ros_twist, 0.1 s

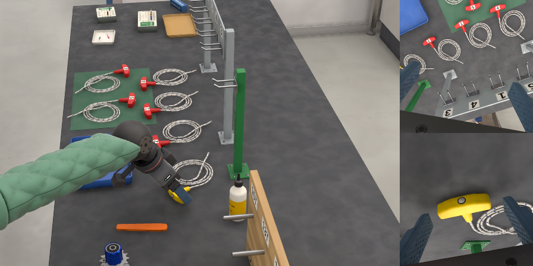R 814 338 27, 22 45 -87, -89 45 0, 88. L 588 649 458, 0 0 -100, 0 100 0, 110. Camera 1405 -656 968, -39 73 -56, 89 46 -1

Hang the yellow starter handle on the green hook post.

right_twist: {linear: {x: -0.001, y: 0.014, z: -0.031}, angular: {x: 0.00, y: 0.00, z: 0.00}}
right_gripper: {position: 0.048}
left_twist: {linear: {x: -0.005, y: -0.001, z: 0.003}, angular: {x: 0.00, y: 0.00, z: 0.00}}
left_gripper: {position: 0.110}
